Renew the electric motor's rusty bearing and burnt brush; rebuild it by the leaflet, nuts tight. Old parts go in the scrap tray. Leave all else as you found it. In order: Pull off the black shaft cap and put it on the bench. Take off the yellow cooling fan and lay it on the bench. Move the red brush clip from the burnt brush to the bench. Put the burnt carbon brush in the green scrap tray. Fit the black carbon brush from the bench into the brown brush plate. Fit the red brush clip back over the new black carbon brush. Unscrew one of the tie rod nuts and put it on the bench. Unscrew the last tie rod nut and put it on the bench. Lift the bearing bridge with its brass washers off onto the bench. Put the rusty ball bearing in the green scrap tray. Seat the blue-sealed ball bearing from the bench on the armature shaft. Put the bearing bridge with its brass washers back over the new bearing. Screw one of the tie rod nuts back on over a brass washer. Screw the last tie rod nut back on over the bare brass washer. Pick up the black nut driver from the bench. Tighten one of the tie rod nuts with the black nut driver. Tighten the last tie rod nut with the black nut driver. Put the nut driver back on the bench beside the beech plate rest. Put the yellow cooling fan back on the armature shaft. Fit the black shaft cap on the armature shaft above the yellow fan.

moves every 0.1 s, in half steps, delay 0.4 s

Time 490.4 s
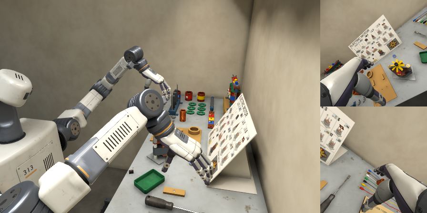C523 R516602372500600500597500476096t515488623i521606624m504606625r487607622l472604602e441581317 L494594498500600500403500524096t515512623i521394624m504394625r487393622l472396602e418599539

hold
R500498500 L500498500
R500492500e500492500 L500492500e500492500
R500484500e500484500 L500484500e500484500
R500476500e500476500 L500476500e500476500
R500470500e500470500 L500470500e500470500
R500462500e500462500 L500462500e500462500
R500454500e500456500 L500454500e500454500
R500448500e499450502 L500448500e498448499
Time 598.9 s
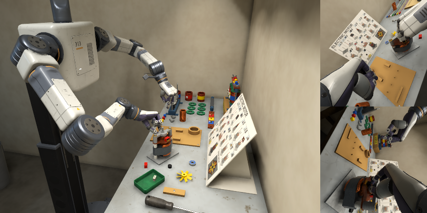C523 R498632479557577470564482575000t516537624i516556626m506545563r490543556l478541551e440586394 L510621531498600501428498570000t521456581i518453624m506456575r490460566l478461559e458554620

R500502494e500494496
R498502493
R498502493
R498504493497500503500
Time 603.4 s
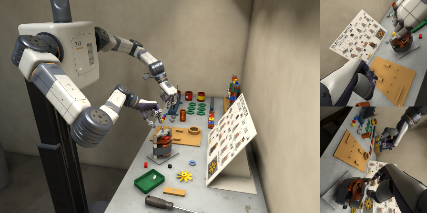C523 R495615481552579467560493579020t515522625i515571626m507544574r490540566l478540559e450575394 L511621531498600501428498570000t521456581i518453624m506456575r490460566l478461559e458554620

R455472410499460504500
R454538408499458504500
R464594424500462504500
R476622450501468503500
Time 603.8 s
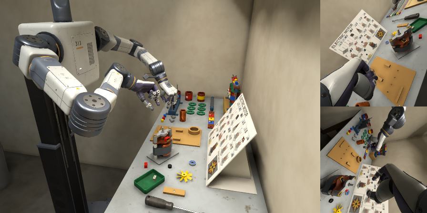C523 R491591474556579476546494588021t515522625i515571626m507544574r490540566l478540559e446558378 L511621531498600501428498570000t521456581i518453624m506456575r490460566l478461559e458554619

R487636472499472502500
R492636482499476502500
R494630487499480502500
R495624490499482502500
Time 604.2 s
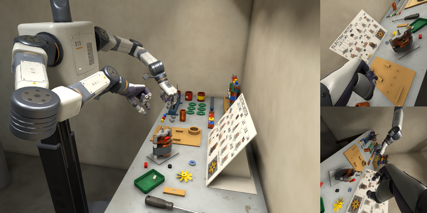C523 R483600458559580491521495598021t515522625i515571626m507544574r490540566l478540559e421554361 L510621530498600501428498570000t521456581i518453624m506456575r490460566l478461559e458554619

R496606494499486502500
R498592495500488500500
R499576497500492500500
R500562500500494500500
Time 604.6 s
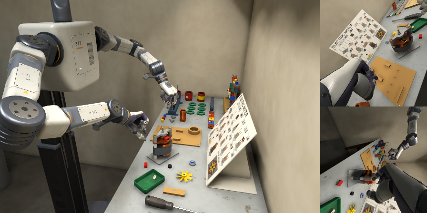C523 R482627455559581500505496600021t515522625i515571626m507544574r490540566l478540559e418561363 L511621531498600501428498570000t521456581i518453624m506456575r490460566l478461559e458554619

R499546502
R500532500
R500516500
hold
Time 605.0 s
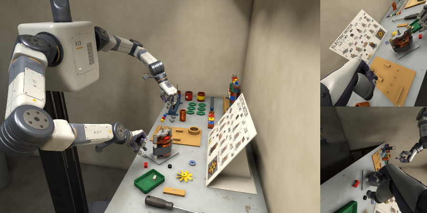C523 R481645454559581505497496600021t515522625i515571626m507544574r490540566l478540559e420567366 L511621531498600501428498570000t521456581i518453624m506456575r490460566l478461559e458554619

hold
R501508498
R501518498
R501526498
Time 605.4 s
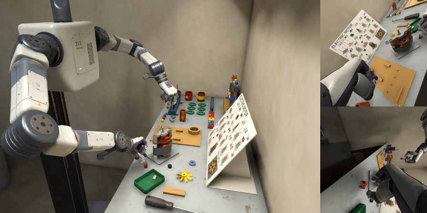C523 R481651454559581506496496600021t515522625i515571626m507544574r490540566l478540559e420569367 L510621531498600501428498570000t521456581i518453624m506456575r490460566l478461559e458554619

R500526500
R500522500
R500514500
R500508500
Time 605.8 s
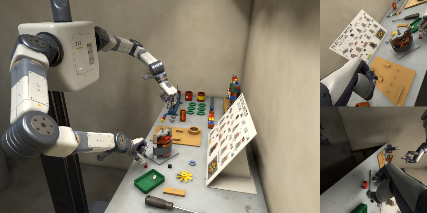C523 R481654454559581505496496600021t515522625i515571626m507544574r490540566l478540559e420571368 L511621531498600501428498570000t521456581i518453624m506456575r490460566l478461559e458554619

hold
hold
Rt500507500i500494500
hold
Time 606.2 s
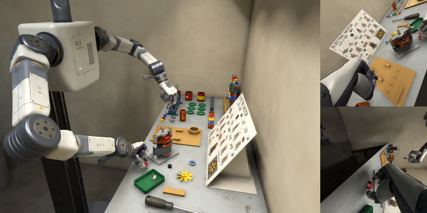C523 R481658454559581505496496600021t515522625i515571626m507544574r490540566l478540559e420573369 L511621531498600501428498570000t521456581i518453624m506456575r490460566l478461559e458554619

Rt500507500i500494500
Rt500506500i500493500
Rt500505500i501494500
Rt500501499i500497499
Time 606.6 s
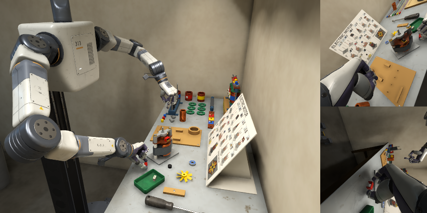C523 R481658454559581505496496600014t515527625i515567626m507544574r490540566l478540559e420573369 L511621531498600501428498570000t521456581i518453624m506456575r490460566l478461559e458554619

Rt501511496i502489496m500500498r500500498
Rt502520492i503480492m500500497r500500497l501500498
Rt503527490i505475490
Rm500500497r500500497l501501497
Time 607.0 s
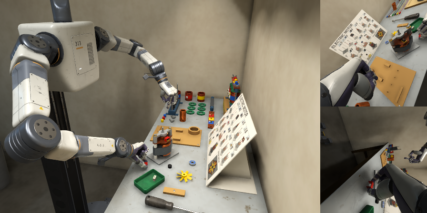C523 R481658454559581505496496600009t515529625i515563626m507544574r490540566l478540559e420573369 L510621531498600501428498570000t521456581i518453624m506456575r490460566l478461559e458554619

Rt502525491m500500497r500500497
Rm500500497l500500498
Ri504476490m500500497r500500497l500500498
hold
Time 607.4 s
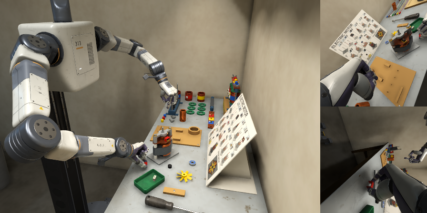C523 R481658454559581505496496600007t515531624i515562625m507544571r490540563l479540557e420573369 L511621531498600501428498570000t521456581i518453624m506456575r490460566l478461559e458554619

Rm500500497r500501497l500501498
hold
R500492500t503525490m500500497r500501498l500501498
R500478500
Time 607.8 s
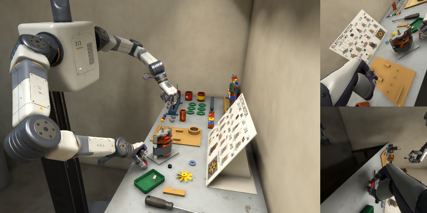C523 R481658454559581505496496600007t515531624i515562625m507544568r490540559l479540554e420573369 L511621531498600501428498570000t521456581i518453624m506456575r490460566l478461559e458554619

R502456501500502500500m500501497r500501498l500501498
R502436501499506502500
R501416503500512500500
R502394505500518500500t503524491r500502499e480472480
R502380511500524500500e485478484
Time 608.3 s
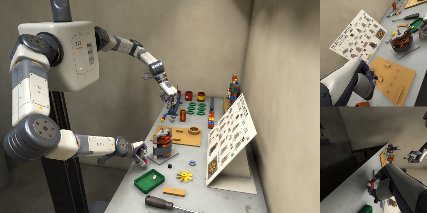C523 R481655454559581505496496600007t515531624i516562625m507544564r490541557l478541552e420571368 L511621531498600501428498570000t521456581i518453624m506456575r490460566l478461559e458554619

R506368517500530500500e497482490
R511366528500534500500
R519366539500538500500
R530392563498546499500
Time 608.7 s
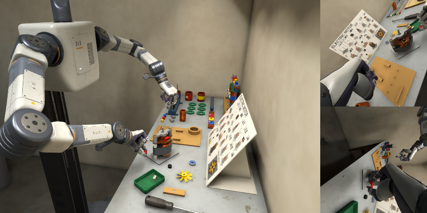C523 R482636454559581500506496600008t515531624i516562625m507545563r490543556l478542551e417565364 L511621531498600501428498570000t521456581i518453624m506456575r490460566l478461559e458554619

R541430588498556499500
R547478601500558500500e630584654
R544530598500554500500e593582655
R535570577498542499500e545574628
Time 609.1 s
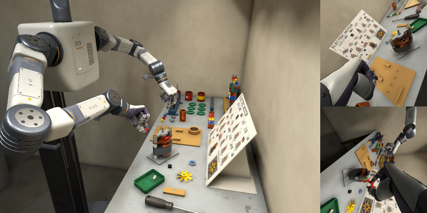C523 R484609460557581485530496595008t515531624i516562625m507545563r490543555l478542551e427567369 L510621531498600501428498570000t521456581i518453624m506456575r490460566l478461559e458554619

R518590548498530499500e507560584
R508588524499518497500
R503578510499512497500
R504560501
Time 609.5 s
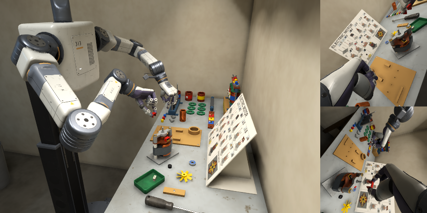C523 R493608478547581465564496577008t515531624i516562625m507545563r490543555l478542551e446583397 L511621531498600501428498570000t521456581i518453624m506456575r490460566l478461559e458554619

R506542496500502500500
R507524492
R504510495
hold
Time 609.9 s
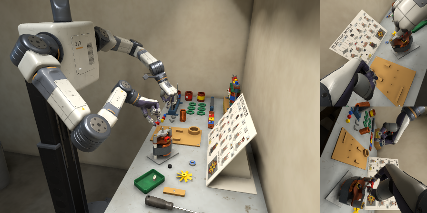C523 R495623483543581459573496568008t515531624i516562625m507545563r490543555l478542551e443591404 L510621530498600501428498570000t521456581i518453624m506456575r490460566l478461559e458554619

hold
hold
R501508496503500497500
R500516494507500492500t504524491
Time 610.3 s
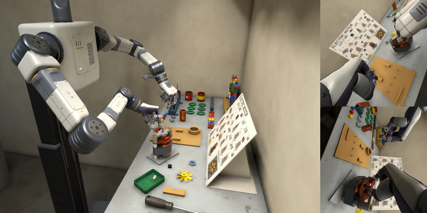C523 R496628482543581459573496568008t515531624i516562625m507545563r490543555l478542551e442591404 L511621531498600501428498570000t521456581i518453624m506456575r490460566l478461559e458554619

R497518490511500489500
R497516492511500489500
R498512495510500491500
R500510496507500492500
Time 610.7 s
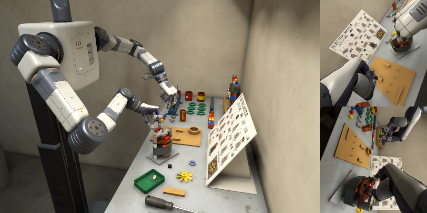C523 R496629482544581460573494568008t515531624i516562625m507545563r490543555l478542551e440592402 L511621531498600501428498570000t521456581i518453624m506456575r490460566l478461559e458554619

R502506494
R503504497
R505502498
R506502500
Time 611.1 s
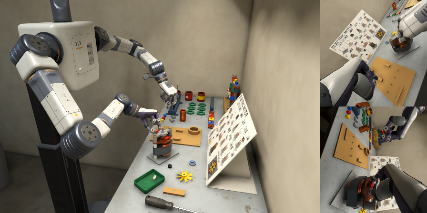C523 R496632480549580466573484567008t516531624i516562625m507545563r490543555l478542551e435593399 L510621531498600501428498570000t521456581i518453624m506456575r490460566l478461559e458554619

R505500504
R504500506
R507500505496500505500e518492509
R507502505489500511500
